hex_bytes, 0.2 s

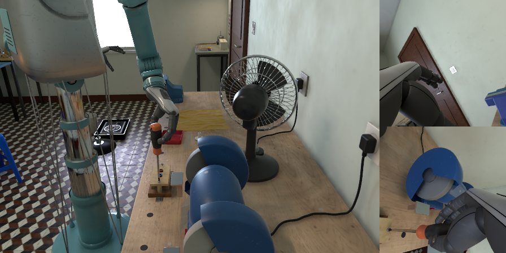R -96 380 784, -32 88 -35, 75 1 -66, 22, tips 16 28 124, 22 64 125, 4 66 125. L -408 354 1715, 70 67 25, -50 71 -49, 96, tips 15 12 123, 21 -106 124, 4 -106 125. Base. Camera 577, -1 41 91, 100 2 0

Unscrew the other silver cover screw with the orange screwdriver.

8077E67FD5DB7F83BCED0800800800800800800800800800800800800800800800000800800800800800800800800800800800800
